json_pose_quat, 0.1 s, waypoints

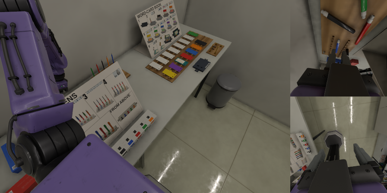R 380 -187 416, 0 0 -100, 0 -100 0, 94. L 167 628 96, -48 -4 -87, 6 -100 1, 21. Base. Head 36 54. Camera 109 43 673, 47 35 -81, 59 -81 0
{"right": {"position": [0.380, -0.187, 0.416], "rotation": [0.001, -1.000, -0.001, -0.001], "gripper": 0.094}, "left": {"position": [0.167, 0.628, 0.096], "rotation": [0.012, 0.968, 0.029, -0.251], "gripper": 0.021}, "base": [0.000, 0.000, 0.000], "head": [0.629, 0.943]}

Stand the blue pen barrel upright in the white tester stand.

{"right": {"position": [0.381, -0.188, 0.416]}, "left": {"position": [0.149, 0.628, 0.076], "rotation": [0.007, 0.972, 0.029, -0.234]}, "head": [0.626, 0.941]}
